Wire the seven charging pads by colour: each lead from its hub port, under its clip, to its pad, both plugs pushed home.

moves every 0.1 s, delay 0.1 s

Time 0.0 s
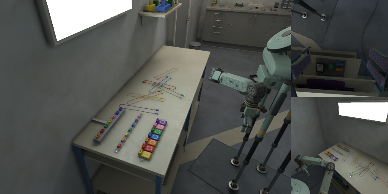C534 R640695465500600500471500404120e616658549

hold
B503502498
B509506492
B519513484
B529519477
B537525470
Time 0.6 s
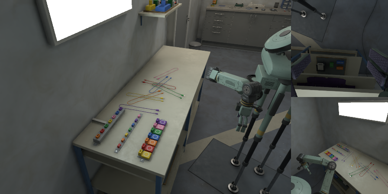C534 R632694467500600500468500405120e612658551

B543529465
B549532460
B555534456
B556535455
B557536454
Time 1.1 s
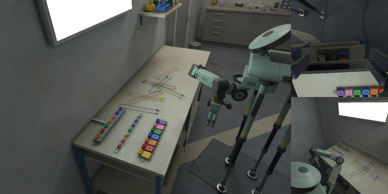C534 R592695478500600500454500411120e587658563

B555535456
B552533458
B547530462
B540526467
B534523472
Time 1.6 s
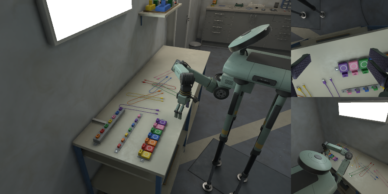C534 R552695496500600500441500419120e559659581

B525517479
B515510487
B506504494
hold
hold
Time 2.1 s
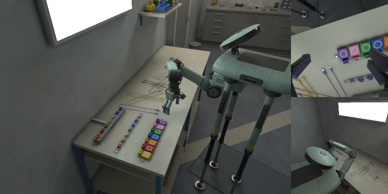C534 R539695504500600500437500423120e549659590

hold
hold
R497501512500506500460
R493502525500513500460
R488503539500520500460
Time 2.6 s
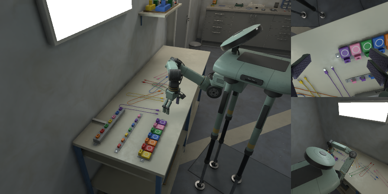C534 R539695507500600500432500427118e550658592

R486504546500525500460
R485504551500528500460
R485504553500528500460
R484505554500529500460
R484505554501529499462
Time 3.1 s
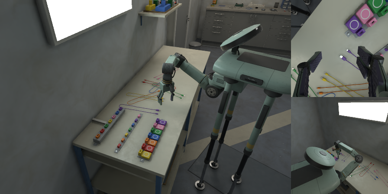C534 R531697533500600499406499466076e560659613

R484505554501528499500
R484504553501528500500
R484504552501528500500
R484504552500528500500
R484505553500528500500
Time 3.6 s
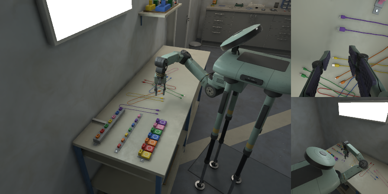C534 R522700561501600500402501518043e574660630

R484504554501528500500
R485504552501528500500
R485504551501528501500
R484505552501528501500
R484505554501528500500
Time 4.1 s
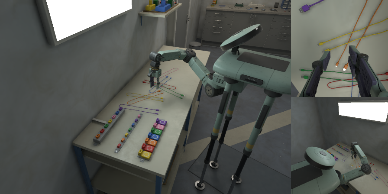C534 R514702590500600500425500566043e586661638

R484505553500528500500
R484504553500528500500
R484504553501528500500
R484505552501528500500
R484506552501528501500
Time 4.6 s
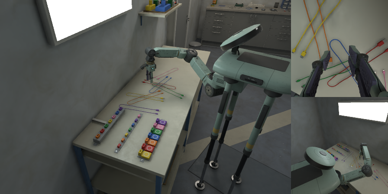C534 R505704619501600499469501595043e591662641

R484508551501528501500
R486513545501528500500
R487520541501528500500
R489527532501525501500
R492531523501523501500
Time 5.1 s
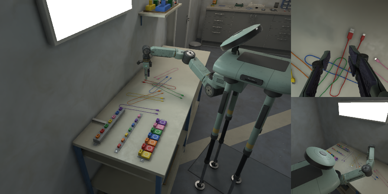C534 R498712644501600499520500598043e587665640

R494529516501519500500
R496523511500513500500
R498513505500507501500
R499505501
hold
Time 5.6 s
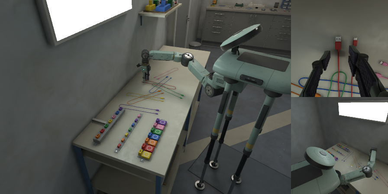C534 R496723651500600499545500589043e585671642

hold
R497504500501499500482
R495508500
R496511499500499500500
R498510499
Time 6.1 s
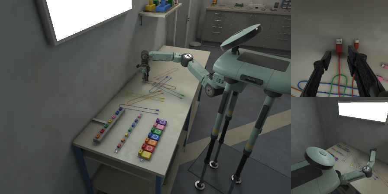C534 R494726650500600501544500590035e584672642

R500506500
hold
hold
R500500500500500500488
hold
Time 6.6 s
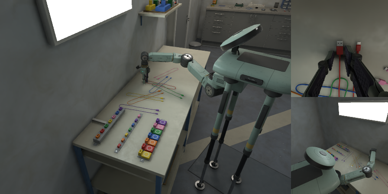C534 R494728650500600500543500590025e584673642

hold
hold
hold
hold
R500500500500500500505
hold
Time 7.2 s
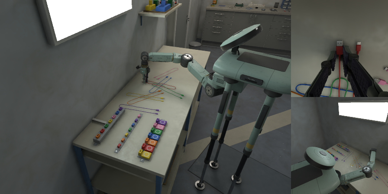C534 R494728650500600500543500590015e584673642

R501500500
hold
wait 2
R500501500
R500503500
R500504500
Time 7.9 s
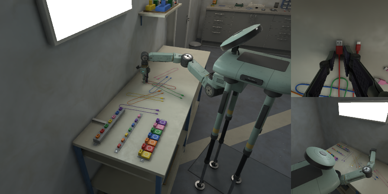C534 R494728650500600500543500590020e584673642

R500504500
R500500500
hold
hold
hold
hold
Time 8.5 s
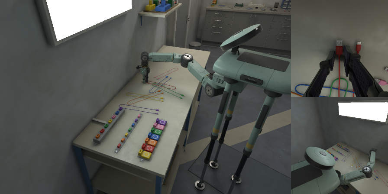C534 R494728650500600500543500590020e584673642

hold
R500500500500500500493
R500501500
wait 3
R500501500500500500497
hold
hold
R502490499
R504478498
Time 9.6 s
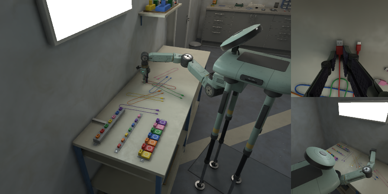C534 R494728650500600500543500590015e584673642

R505466497
R506462497501500501500
R506461498501500502500
R507460498501500503500
R509455497502500506500
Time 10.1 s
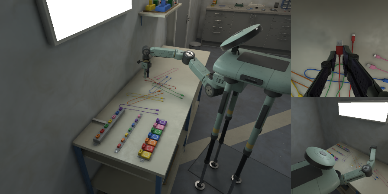C534 R497712649498600501543500590015e587665641

R511450495503500509500
R512445496504500512500e528485504
R512441496504499514500e528493507
R513440496505500516500e528495507
R514440495505500516500e526496506
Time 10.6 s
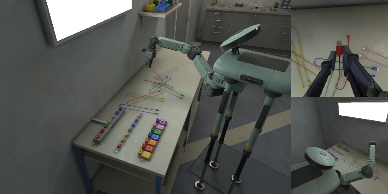C534 R503684647480598507543502590015e600656642

R514441495505500516500e522496504
R513441497505500516500e522491500
R512440496506500516500e519491499
R512439496506500516500e512495500
R511440496506500517500e512494499
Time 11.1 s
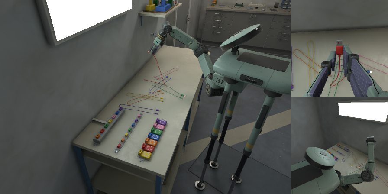C534 R510651645451586517542506591015e613652643

R509442498507500517500e513492497
R508442498508500517500e504496498
R507443498508500516500e502496497
R506444499509500517500e499497498
R505444499509500517500e496498498
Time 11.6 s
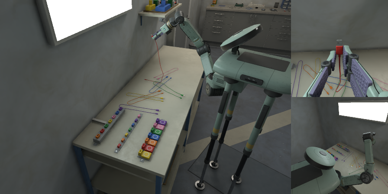C534 R516619643428564527539506592015e617649642

R504446499509500517500e496497497
R504447499509500516500e492498497
R505445499510500517500e492497497
R504445499509501517500e497493495
R504448499509501516500e498493495
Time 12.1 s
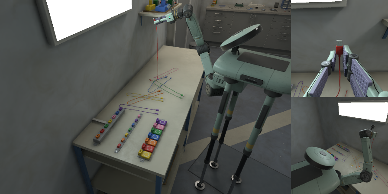C534 R519589642413534535538502593015e614647640

R504453499508501515500e489498496
R503466500506500512500e488501498
R501478500504500508500e494500499
R500488500
hold
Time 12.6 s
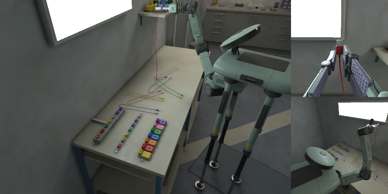C534 R521568642408508538538500592015e611644638

hold
hold
hold
hold
hold
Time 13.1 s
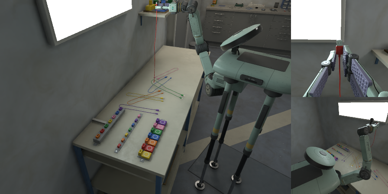C534 R521567641408507538538500592015e610644637

hold
hold
hold
hold
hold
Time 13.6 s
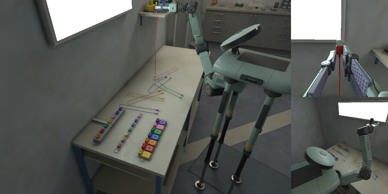C534 R521567642408507538538500592015e610644637

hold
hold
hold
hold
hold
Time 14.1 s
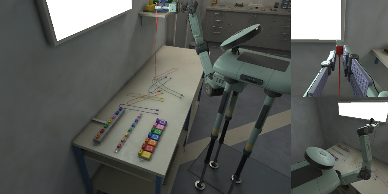C534 R521567642408507538538500592015e610644637

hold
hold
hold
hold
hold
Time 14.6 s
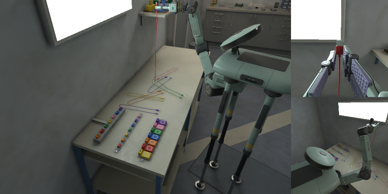C534 R521567642408507538538500592015e610644637

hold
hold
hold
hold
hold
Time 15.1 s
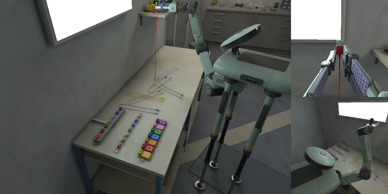C534 R521567642408507538538500592015e610644637

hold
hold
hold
R509500505
R519500509
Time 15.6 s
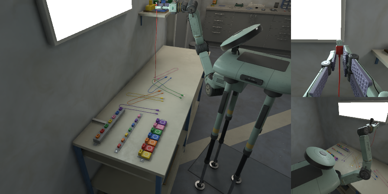C534 R521567642408507538538500592015e610644637

R530500514
R537500517
R540500519
R540500519e518509507
R540499519
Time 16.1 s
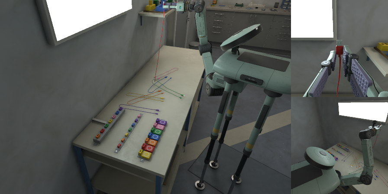C534 R537567649408507538538500592015e620648641

R539499520
R541500520
R541500519
R541500519e518504502
R540500519e516505502
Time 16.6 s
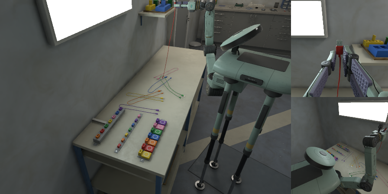C534 R559567659408507538538500592015e631651644

R539500519e517503500
R537500518e517502499
R529500514e514501498
R520500510e509500499
R510499505
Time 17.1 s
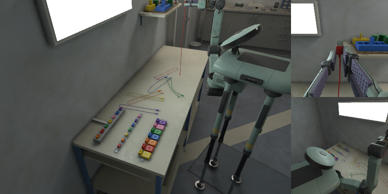C534 R579567669408507538538500592015e639653644

hold
hold
hold
hold
B499502500
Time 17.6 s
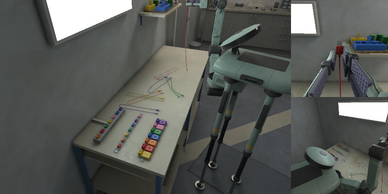C534 R581567670408507538538500592015e640652644

B499506500
B498510500
B497513500
B495516499
B494520499
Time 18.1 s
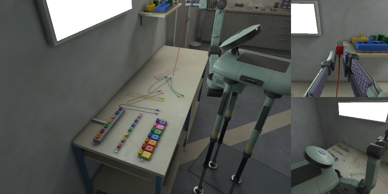C534 R579567667408507538538500592015e639652640

B494524500
B493527500
B492530499
B491533499
B491535499
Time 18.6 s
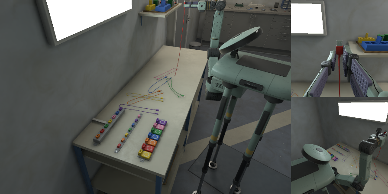C534 R574567655408507539539500592015e633652628

B490537499
B490539499
B489542499
B489542499
B488543499
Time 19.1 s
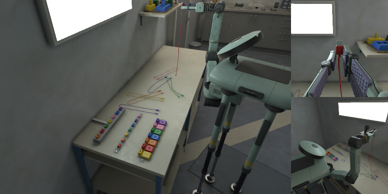C534 R566567636408507539539500592015e625652609

B488544499
B488545499
R499500499 B489545499
B488545499
B488545499
